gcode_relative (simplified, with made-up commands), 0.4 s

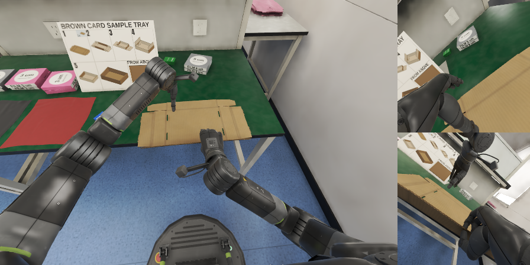R 449 -67 28, 45 0 -89, 89 1 45, 0, tips 18 40 106, 19 54 107, 6 45 63, -10 43 56, -22 42 51. L 662 44 67, -2 1 -100, -100 3 2, 96, tips 15 12 123, 21 -106 124, 4 -106 125, -13 -107 122, -28 -104 102. Base. Head -6 46. Camera 150 -9 528, 57 -7 -82, -10 -99 2

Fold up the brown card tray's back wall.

T1 G91 G1 X-0.2 Y0.3 Z0.0 A0.0 B-0.1 C-0.2 S0.0
T2 G91 G1 X2.2 Y0.7 Z0.0 A0.2 B0.0 C1.0 S95.6
